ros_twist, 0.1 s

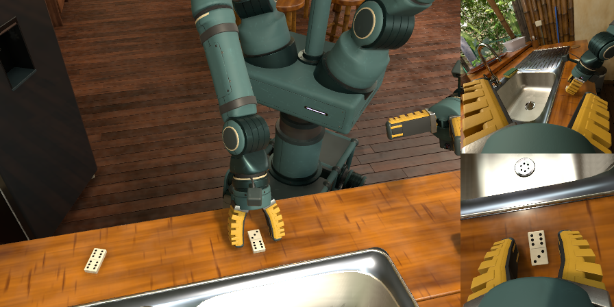R 621 165 21, 38 38 -84, 71 -71 0, 52. L 437 362 223, 92 -38 -7, -37 -84 -39, 87. Camera 1035 375 653, -62 -40 -67, -54 84 0

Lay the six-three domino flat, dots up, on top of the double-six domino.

right_twist: {linear: {x: -0.002, y: -0.001, z: -0.013}, angular: {x: 0.00, y: 0.00, z: 0.00}}
right_gripper: {position: 0.051}
left_twist: {linear: {x: 0.000, y: 0.000, z: 0.000}, angular: {x: 0.00, y: 0.00, z: 0.00}}
left_gripper: {position: 0.087}
